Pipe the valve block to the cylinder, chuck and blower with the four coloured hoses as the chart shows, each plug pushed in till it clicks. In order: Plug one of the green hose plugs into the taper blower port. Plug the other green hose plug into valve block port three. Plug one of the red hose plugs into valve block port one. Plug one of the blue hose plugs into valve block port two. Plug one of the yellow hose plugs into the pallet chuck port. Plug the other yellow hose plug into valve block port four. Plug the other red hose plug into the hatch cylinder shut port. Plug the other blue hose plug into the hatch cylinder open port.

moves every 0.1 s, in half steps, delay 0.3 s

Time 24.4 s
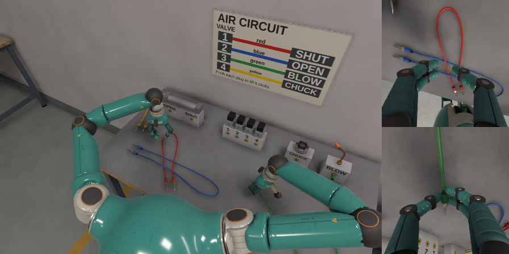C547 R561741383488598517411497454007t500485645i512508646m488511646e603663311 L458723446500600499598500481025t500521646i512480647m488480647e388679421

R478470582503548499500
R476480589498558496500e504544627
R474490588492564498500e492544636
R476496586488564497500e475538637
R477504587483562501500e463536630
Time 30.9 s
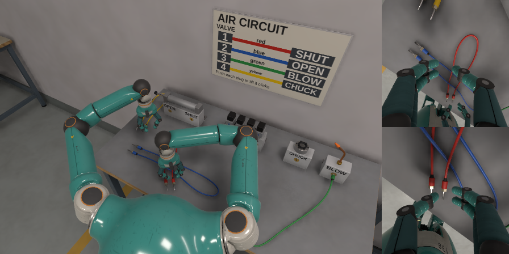C547 R471739401504600499595496532024t500479646i512520647m488520647e543679401 L444720457500600500597500522025t500521646i512480647m488480647e381677419

R503528495e483420485
R503528499e493478496
R502522501e493498500
R499514502e494490499
R494508499e489488498
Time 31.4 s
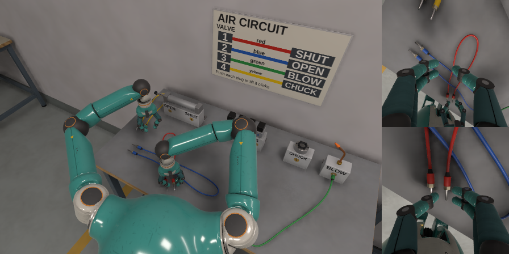C547 R470748397504600499597496525024t500479646i512520647m488520647e539666399 L444720457500600500597500522025t500521646i512480647m488480647e382677419

R490502496e485486498
R489498498e483484497
R495500504500502500500
R504498517
R508500526
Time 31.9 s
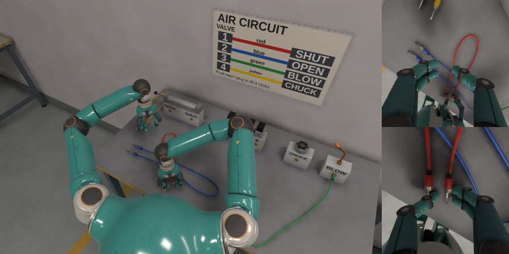C547 R469749396504600499597496526024t500479646i512520647m488520647e536664399 L444720457500600500597500522025t500521646i512480647m488480647e382677419

R503500533
R498502529
R497506517
R499508506
hold
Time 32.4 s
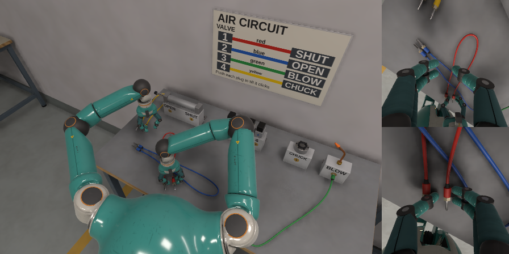C547 R470749402504600499597497525024t500479646i512520647m488520647e537664399 L444720457500600500597500522025t500521646i512480647m488480647e382677419

Rt500499500
hold
hold
hold
Rt500498501
Rt500504501i500495500m500495500
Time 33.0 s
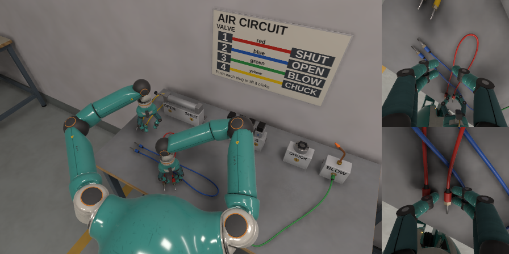C547 R469750404503600499597497525024t500479645i512520647m488520647e536665399 L444720457500600500597500522025t500521646i512480647m488480647e381677418

R501504503
R500504504t500504500i500495500m500495500
Rt500506500i500495500m500495500
Rt500505500i500495500m500495500
Rt500505500i500495500m500495500
Rt500501500i500499500m500495500
